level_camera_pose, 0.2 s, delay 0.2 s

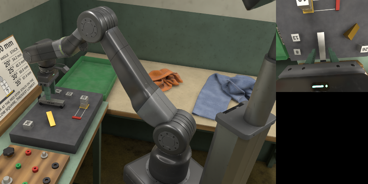R -350 681 1035, 1 100 0, -15 0 -99, 42. Base. Camera 745, 4 52 85, 100 -8 0
R413670509501600500485500401042 B500500500

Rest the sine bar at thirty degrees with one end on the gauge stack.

R413673509501600500485500401042
